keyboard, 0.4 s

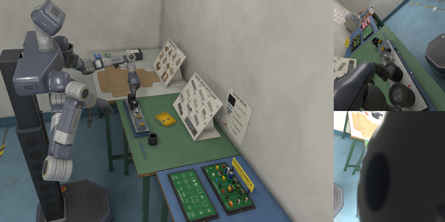R -267 739 967, 0 100 0, 42 -1 91, 96, tips 15 -12 123, 21 106 124, 4 106 125, -13 107 122, -28 104 102. L -184 982 1612, 0 100 0, -32 0 95, 65, tips 15 -7 125, 23 -87 125, 6 -87 125, -10 -40 66, -22 -39 59. Base. Camera 1106, 4 57 82, 100 -7 0

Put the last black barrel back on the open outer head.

L> d30 r19 s70 q8
